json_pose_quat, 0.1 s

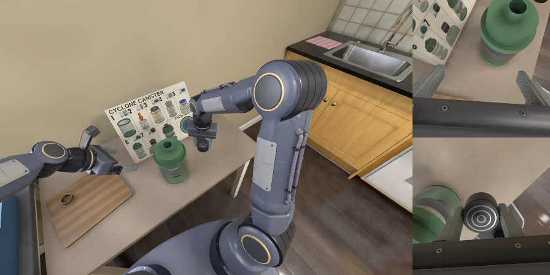R 456 -196 178, 0 0 -100, -53 -85 0, 51. L 458 112 247, 31 -54 -78, -86 -50 0, 110. Base. Camera 43 -31 748, 59 -26 -76, -40 -92 0
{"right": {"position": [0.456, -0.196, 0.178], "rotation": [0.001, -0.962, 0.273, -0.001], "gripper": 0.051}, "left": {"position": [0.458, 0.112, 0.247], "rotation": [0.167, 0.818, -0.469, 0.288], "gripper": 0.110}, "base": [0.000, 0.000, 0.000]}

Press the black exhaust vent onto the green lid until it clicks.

{"right": {"position": [0.460, -0.169, 0.222], "rotation": [0.001, -0.962, 0.273, 0.000], "gripper": 0.038}}
